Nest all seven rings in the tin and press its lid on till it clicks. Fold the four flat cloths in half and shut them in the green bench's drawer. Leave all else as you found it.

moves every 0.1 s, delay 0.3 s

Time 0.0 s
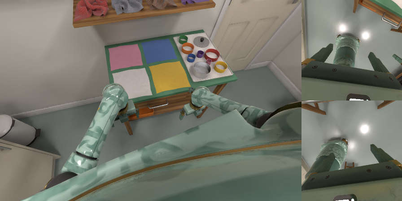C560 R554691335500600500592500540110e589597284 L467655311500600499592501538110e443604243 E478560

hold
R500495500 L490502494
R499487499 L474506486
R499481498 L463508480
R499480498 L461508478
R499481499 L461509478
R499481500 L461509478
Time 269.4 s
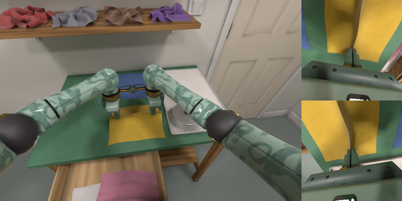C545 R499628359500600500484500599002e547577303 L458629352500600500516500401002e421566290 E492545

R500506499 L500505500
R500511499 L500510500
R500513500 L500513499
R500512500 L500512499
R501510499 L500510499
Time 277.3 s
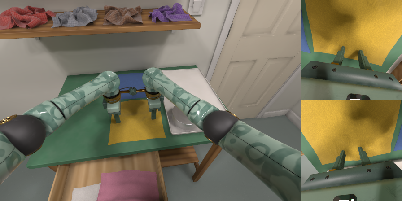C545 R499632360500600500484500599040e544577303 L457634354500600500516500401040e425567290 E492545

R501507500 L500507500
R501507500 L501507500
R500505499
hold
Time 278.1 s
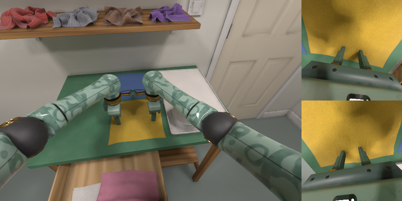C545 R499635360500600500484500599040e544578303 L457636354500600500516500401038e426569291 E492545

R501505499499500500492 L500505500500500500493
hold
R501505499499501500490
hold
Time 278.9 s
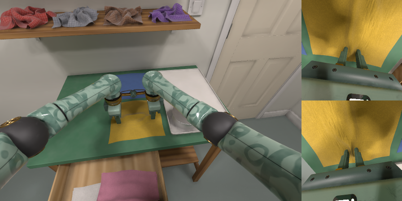C545 R499635360500600500484500599018e544578303 L457636354499600500515500401026e426568291 E492545

hold
R500501501500500500500 L500501501
hold
hold
L500501500500500500503
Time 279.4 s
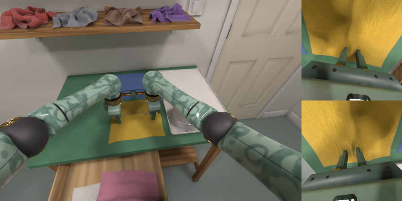C545 R499635360500600500484500599026e544578303 L457636354499600500515500401025e426568291 E492545

L500501500500500500503
L500502500500500500497
R501504500 L499504499
R501505500 L499505499
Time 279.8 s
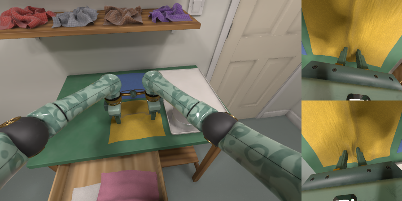C545 R499635360500600500484500599026e544578303 L457636354499600499515499401027e426568290 E492545

hold
R501505500499500500490 L499505500500500499491
R501505500499500500490
hold
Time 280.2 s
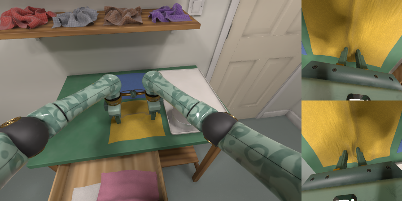C545 R499635360500600501484499599026e544578303 L457636354500600500515500401024e426569291 E492545

hold
R501505500499500500493 L499505500500499500494
hold
R501505499500501500495 L499505500500500500495
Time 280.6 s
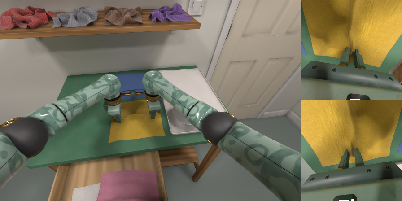C545 R499635360500600500484500599017e543578303 L457636354500600500515500401017e426569291 E492545

hold
R501504499499500500504 L499504500500500500503
hold
hold
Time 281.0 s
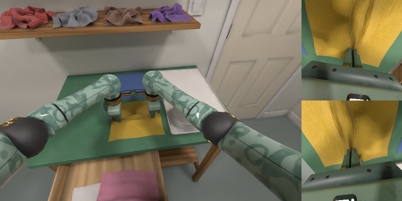C545 R499635360500600501484499599004e544578303 L457636354500600500516500401005e426569290 E492545

R500500501500500500500 L500500501
hold
hold
hold
hold
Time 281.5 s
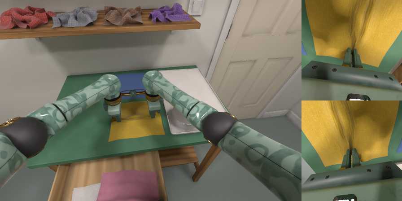C545 R499635360500600500484500599006e544578303 L457636354500600500516500401007e426569290 E492545

R501502499500500500495 L499501499500500500495
L499502498
hold
hold
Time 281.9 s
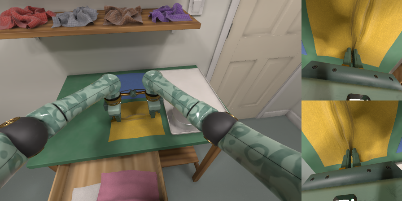C545 R499635360500600500484500599003e544578303 L457636354500600500516500401007e426568290 E492545

hold
L499501499
R501500499 L499500499
R501499499 L499499499
R501497499 L500497499
R500496499 L500495499
R500493499 L500493499
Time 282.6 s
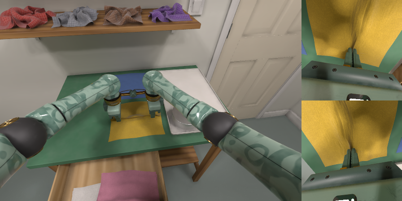C545 R499635360500600500484500599002e544578302 L457636353500600500516500401002e425569290 E492545

R500490500 L500491499
R500489500 L500490499
R500490499 L500490499
R500490499 L500490499
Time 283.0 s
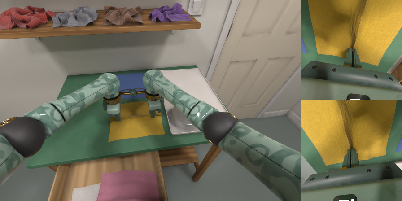C545 R499633360500600500484500599002e545578302 L457635353500600500516500401002e424568290 E492545

R500490499 L500490499
hold
R500498499 L501498499
hold
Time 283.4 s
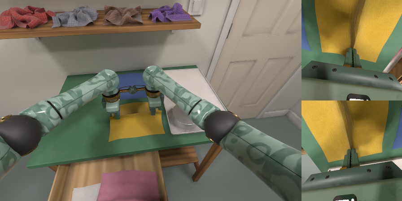C545 R499629360500600500484500599002e545577303 L457630353500600500516500401002e422567290 E492545

hold
hold
hold
hold
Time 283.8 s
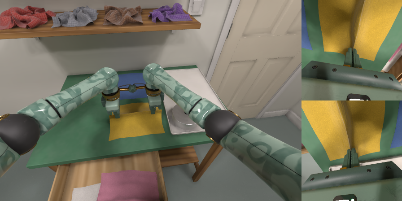C545 R499627360500600500484500599002e545577303 L457629353500600500516500401002e422566290 E492545

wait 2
R500491499 L500492499
R501483498 L500483498
R501479498 L500479497
R501479497 L500478497
R501476497 L500476496
R501473496 L501474495
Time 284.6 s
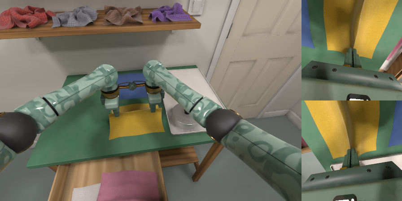C545 R499623359500600500484500599002e546576304 L457624352500600500516500401002e421565290 E492545

R501472494 L501472495
R500473492 L500473492
R497475485e511488507 L497475484
R493479476e518485509 L494480476
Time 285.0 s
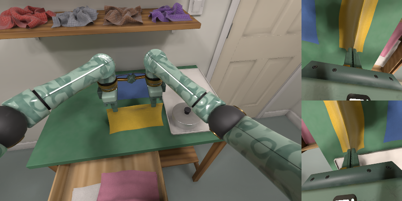C545 R499612358500600501484499599002e548574305 L458614351500600500516500401002e417560291 E492545

R491488468e519488507 L491488469
R491497464498500500500 L489496465
R490500464 L489500465
R490501464 L490501465
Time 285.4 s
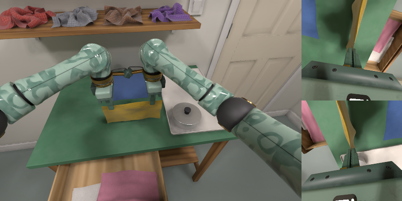C545 R497602350500600502484498599002e553569308 L456604343500600501516501401002e410556290 E492545

R492501468 L492502468
R493501471 L494502471
R494501474 L494502474
R495501475 L494501474
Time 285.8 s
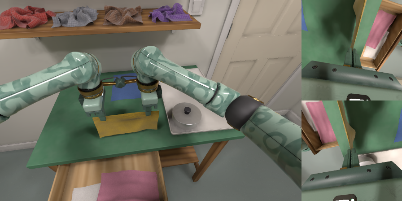C545 R494602335500600501484499599002e558568309 L452604329500600500516500401002e397555284 E492545

R495501474e500502499 L494501474
R495501475e498503499 L495502475
R496506479 L497506479
R497511484 L498511484
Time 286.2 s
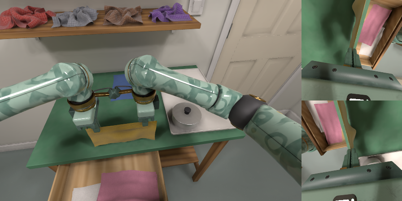C545 R491603324500600500484499599002e560568309 L449604317501600500516500401002e390555278 E492545

R498513486 L498514487
R498514487 L498515487
R499517491 L499517492
R500522496 L500521496
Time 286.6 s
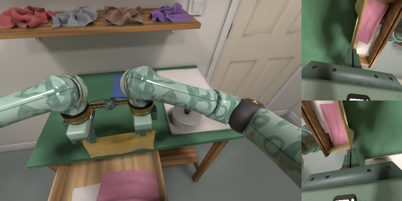C545 R490605317500600500484500599002e560570308 L448607310501600500516500401002e386556274 E492545

R501524499e499521487 L500523499
R501524499e498522486 L501523500501500500500
R500523499e498520487 L501523499
R500524499e498518487 L500524499
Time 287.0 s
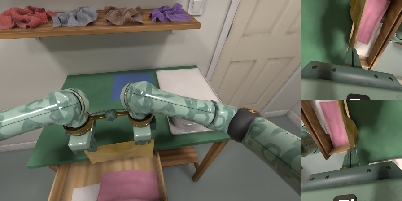C545 R489613313500600500484500599002e560576305 L448615306500600499516499401002e385561271 E492545

R500523499e499517487 L500523500
R501523499e499516487 L501522499
R501520498e499513489 L501520498
R500517498e499511490 L500518498
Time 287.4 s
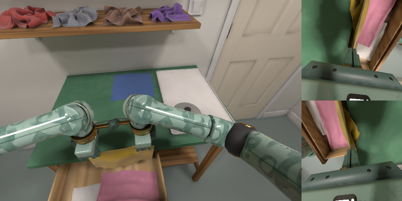C545 R489625313500600500484500599002e559585299 L447627306500600500516500401002e386568269 E492545

R500517498 L500517499
R501517497 L501517497
R502521492 L501520492
R503523487 L502523487
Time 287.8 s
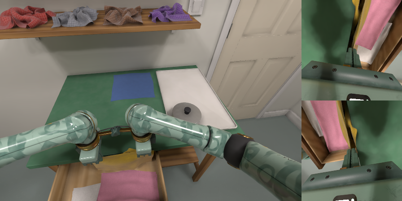C545 R489634312500600500484500599002e559591294 L448636305500600500516500401002e387573267 E492545

R502520484 L502520485
R502515484 L503515485
R502512486 L502512486
R502512486 L502512486
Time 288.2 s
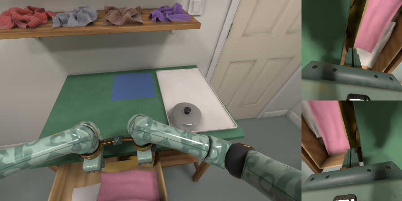C545 R490643308500600500484500599002e560596289 L448645302500600500516500401002e388578264 E492545

R503513484 L502513485
R503514483 L503514483
R503514483 L503513483
R503513484 L503513483
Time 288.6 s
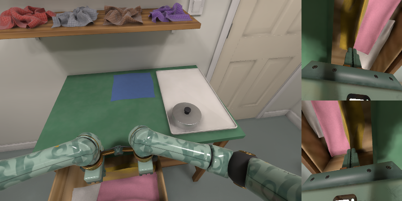C545 R491648303500600500484500599002e562599285 L449650296500600500516500401002e388581261 E492545

R503512483 L503512483
R503510482 L503511482
R503510482 L503510482
R502509483 L503509483
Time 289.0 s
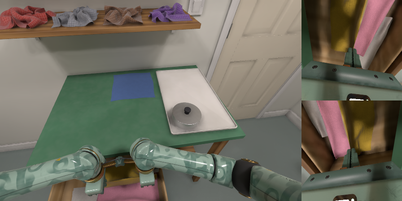C545 R492655295500600500484500599002e564602280 L450657288500600500515500401002e388585257 E492545

R502506486 L502506487
R502503491 L501503491
hold
hold
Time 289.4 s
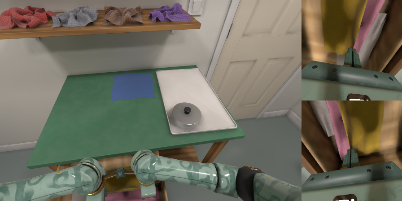C545 R493659288499600500484500599002e566605276 L452661281500600500515500401002e388587253 E492545

R500499500500500499500
hold
hold
R500500496 L501499496
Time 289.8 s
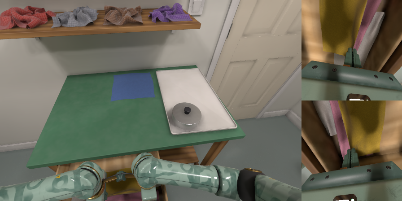C545 R494660286500600500484500599002e566605275 L452661279500600500515500401002e388588252 E492545

R501500493 L501499493
R502499491 L501500492
R502499492500500500510 L501500492500499500510
R501500494500500500507 L501499494500499500507
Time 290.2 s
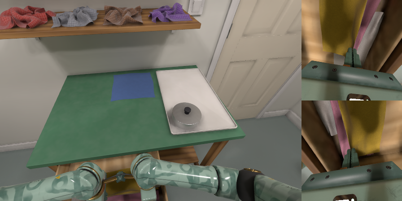C545 R494660286500600500484500599002e566605275 L452661279500600500515500401002e388588252 E492545

R500500495500500500504 L501499495500500500503
R500499496 L501500496
R501499496 L500500496
R501498495 L501498495
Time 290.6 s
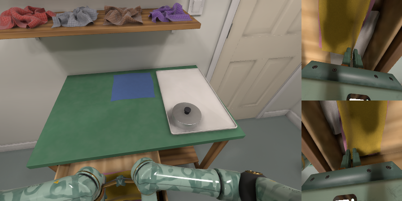C545 R494660283500600500484500599008e567606274 L453661276500600500516500401008e387588251 E492545

R501497495 L501497494
R501497494 L501497494
R501496494e501502495 L501495495
R500488497 L501488496
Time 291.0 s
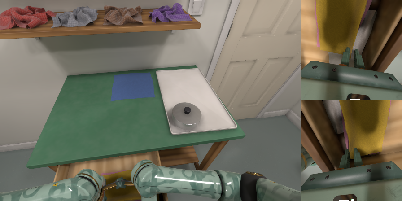C545 R494659281500600500484500599013e567606273 L453661274500600500516500401014e387589250 E492545

R499480500 L499480500
R496474509 L496474509
R493473517 L493473516
R492479518 L492480517
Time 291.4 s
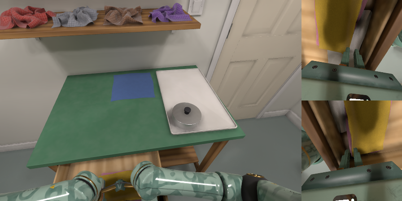C545 R495655279500600500484500599013e567607272 L453657272500600500516500401014e386588250 E492545

R493488515 L493488515
R494492513 L494492513
R495492512 L494492513
R496494509 L495494509
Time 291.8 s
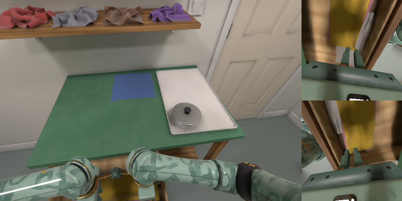C545 R492646285500600500484500599013e564604278 L450647278500600500516500401014e384582253 E492545

R497496505 L498496505
hold
R500498500 L500499500
hold
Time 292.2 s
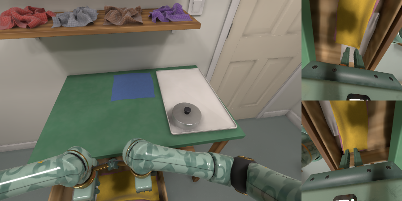C545 R490643290500600500484500599013e561601282 L448645283500600500516500401014e382580255 E492545

R500500500
R500497502501500500486 L501496501501500500486
R502480512505500501500e502493509 L502479512505500501500
R504464523509500502500e503485519 L503464523509500502500
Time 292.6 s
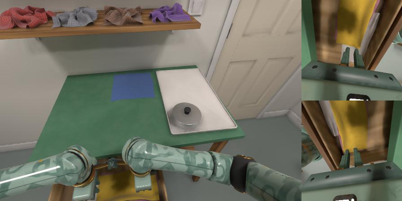C545 R490642290500600500484500599013e561601282 L448644283500600500516500401014e382579255 E492545

R504468528509500502500e504485519 L503467528509500502500
R504480529508500501500e503490512 L502479529508500501500
R503486529508500501500e502493507 L502485529508500501500
R502487530509500501500e502494506 L502487530509500501500
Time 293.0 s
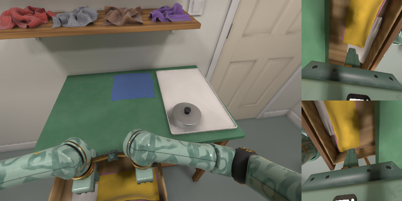C545 R490632297498600509484491598000e562598286 L449634290499600509516509402000e382576258 E492545

R503491536509500501500e502497503 L502491535509500502500
R504495544510500501500 L502495543510500502500
R504498547511500502500 L503497546511500501500
R504498547511500502500 L503497547511500501500
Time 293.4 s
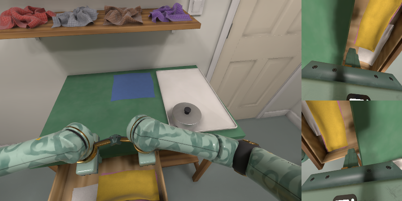C545 R492626310496598521484479596000e563594291 L449628303497598521516521404000e384574263 E492545

R504497546511500502500 L502496546511500502500
R503497547511500502500 L502496546511500502500
R503497548511500502500 L502496546511500501500
R503497546511500502500 L502497546511500501500
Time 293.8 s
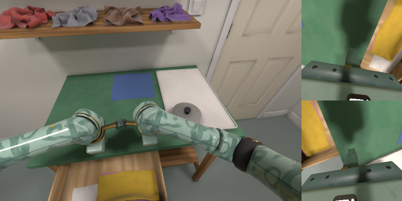C545 R493625330495594535485465592000e564593292 L450627323494593535515536408000e390574268 E492545

R503498543511500502500 L502499543510500501500
R502500541510500502500 L501500541510500501500
R501501540509500501500 L501501539509500501500
R501502540509500501500 L500501540509500501500
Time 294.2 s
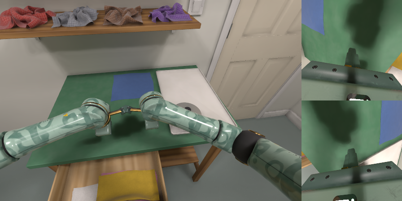C545 R494624350492587549486450586000e565589295 L451626343492587549514549414000e396575273 E492545

R501502540508500502500 L500501540509501501500
R501501540508499502500 L501501539509501502500
R501501539509499502500 L501501538509500501500
R500502538508500502500 L500501538508500501500
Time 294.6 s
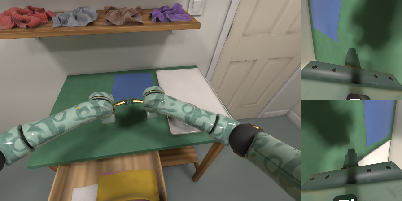C545 R495625367491580560487440579000e564585298 L451626360490580559513560421000e403576278 E492545

R498506537506500501500 L498505537506500501500
R496511536 L496511536
R494513535502500500500 L495514535
R494511532 L495511532502500500500
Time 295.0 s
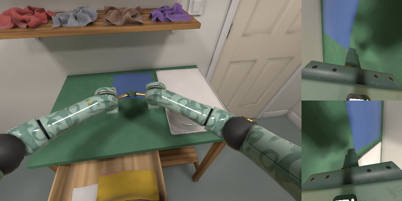C545 R495625385489573568489431572000e559581301 L451627377489573568511569428000e412575283 E492545

R497506519 L497506519
R499501506501500501500 L499502507
hold
hold
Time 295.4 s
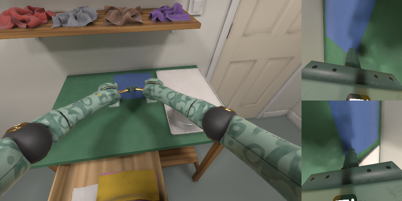C545 R493630399489571569488430570000e543574304 L449632391489571569511570430000e427572288 E492545

R500503500 L500503499
R500507500 L499506499
R500508499 L500507499
R500507499 L500506499
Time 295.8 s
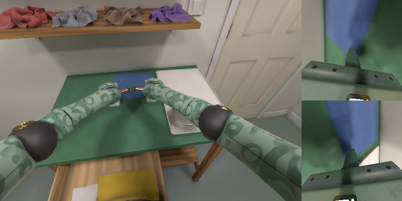C545 R493631399488571570489429570000e541573304 L449633392489571570511571430000e430571289 E492545

R500505495499500499500 L501504495498500500500
R501505489496500499500 L502504490496500499500
R503505483494500499500 L503504484494500499500
R504505477492500499500 L503503478493500499500
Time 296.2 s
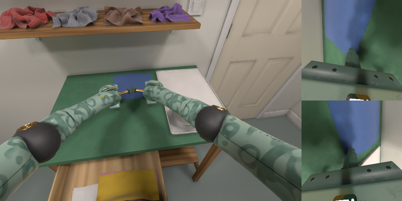C545 R493633400489570570489429570000e538573304 L448635392488570570511571430000e432572290 E492545

R505505475491500499500e521508500 L503503475492500499500e479502496
R505505474490500499500 L503503475491500498500
R505505470491500499500 L504504472491500498500
R505505466491500499500 L505504467491500499500
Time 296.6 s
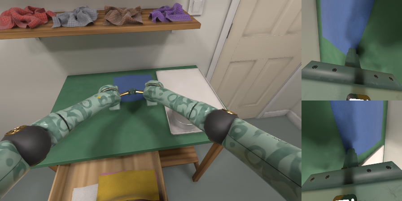C545 R493633393489575565488434574000e545576304 L450635385489575565512566426000e426574288 E492545

R506505464491500498500 L505504465492500499500
R506505464491500498500 L505504465492500499500
R506505465491501499500 L505504465492500499500
R506505464491501499500 L505504464491500499500
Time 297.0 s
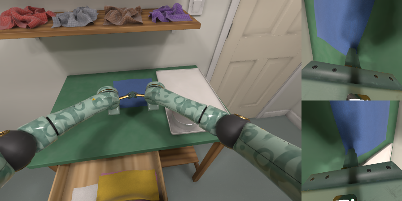C545 R495633381491582557487443581000e554580302 L452635374491582556513557419000e418575285 E492545

R506505463491500498500 L505504464491500499500
R506505464492500498500 L505504464492500498500
R506505464492500499500 L505504464492500498500
R506505464491500499500e513505494 L505504464491500499500e489501494
